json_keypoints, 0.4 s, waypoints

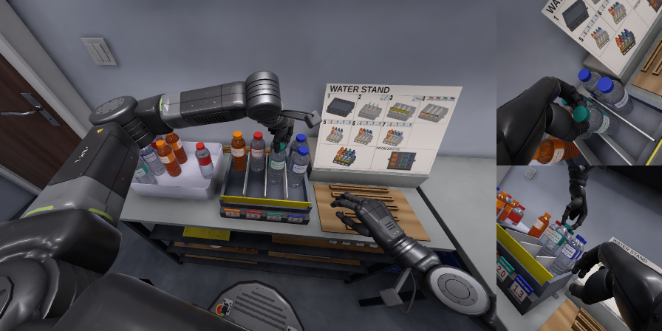R 387 -133 150, 52 48 -71, 52 48 71, 16, tips 15 31 124, 24 62 126, 6 62 126, -10 40 66, -21 39 60. L 504 64 234, 0 0 -100, -97 24 0, 22, tips 14 -27 124, 24 -63 125, 6 -65 126, -10 -43 56, -22 -42 51. Base. Head 19 45. Camera 95 25 585, 63 23 -74, 32 -95 -2
{"right": {"points": [324.7, -191.3, 235.2, 377.3, -141.6, 137.9, 395.9, -124.6, 163.1], "thumb": [15.0, 31.4, 124.4], "index": [23.7, 61.9, 125.9], "middle": [6.2, 62.1, 125.7], "ring": [-9.8, 40.3, 66.2], "little": [-20.9, 39.5, 59.6]}, "left": {"points": [504.3, 64.1, 353.5, 483.9, 69.1, 233.5, 524.4, 59.2, 233.5], "thumb": [13.5, -27.4, 124.1], "index": [23.7, -63.4, 125.5], "middle": [5.6, -64.8, 125.7], "ring": [-10.5, -43.0, 56.1], "little": [-22.2, -41.9, 50.9]}, "base": [0.0, 0.0, 0.000], "head": [0.326, 0.783]}

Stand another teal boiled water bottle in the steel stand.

{"right": {"points": [325.0, -191.0, 235.7, 377.4, -141.5, 138.1, 395.7, -124.6, 162.8], "thumb": [15.0, 31.0, 124.2], "index": [23.7, 62.0, 125.9], "middle": [6.2, 62.0, 125.8], "ring": [-9.8, 39.7, 66.1], "little": [-20.6, 39.5, 59.6]}, "left": {"points": [504.3, 62.6, 352.1, 491.0, 66.4, 232.1, 517.1, 59.2, 232.0], "thumb": [16.6, -58.2, 112.3], "index": [21.4, -48.4, 120.4], "middle": [5.3, -48.3, 119.3], "ring": [-10.6, -43.3, 56.1], "little": [-21.6, -41.5, 50.9]}, "base": [0.0, -0.6, 0.000]}
